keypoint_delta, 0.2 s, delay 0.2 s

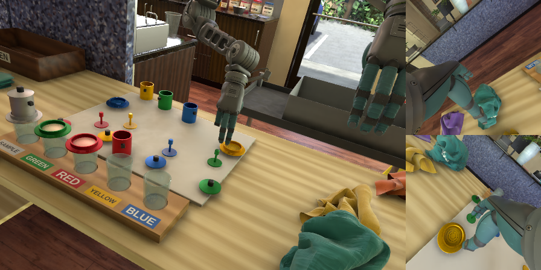R 133 393 737, -1 100 0, -25 0 -97, 71, tips 15 4 124, 24 90 126, 6 90 126, -10 40 66. L 267 148 414, 0 100 0, 45 0 89, 96, tips 15 12 123, 21 -106 124, 4 -106 125, -13 -107 122. Camera 471, 8 49 87, 99 -15 0

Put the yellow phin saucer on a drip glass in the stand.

R526527514497501495503501503t500500500i500500500m500501500r500500500 L500500500
